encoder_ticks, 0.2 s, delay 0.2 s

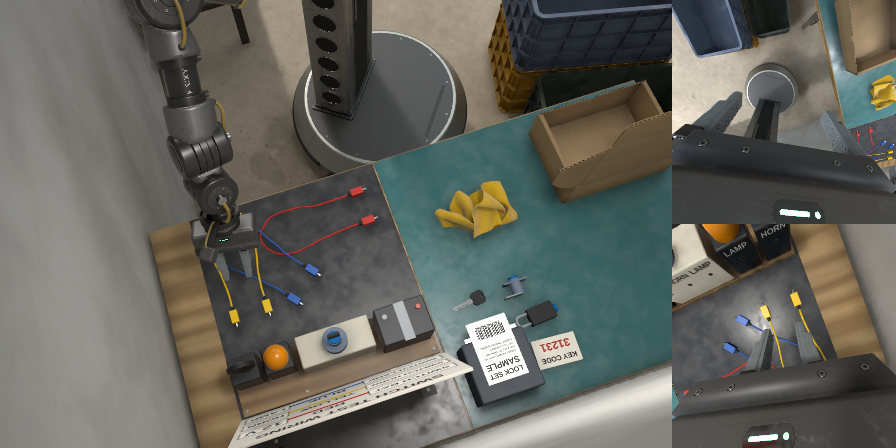R joints 64 138 -115 99 -20 1 -63, -26 -803 103, 21 -40 -89, -88 -47 0, 32. L joints 151 -7 -118 104 -35 50 -149, 384 -44 371, 0 0 -100, 0 -100 0, 110. Torso joints 725. Base. Camera 309 -1034 1301, -15 30 -94, 94 34 -4
2780,3621,735,3175,1819,2058,1326,32,3769,1968,703,3232,1645,2617,354,110,725,0,0,2048

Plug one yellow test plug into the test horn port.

2859,3610,626,3062,1909,2151,1166,32,3769,1968,703,3232,1644,2617,353,110,725,0,0,2048
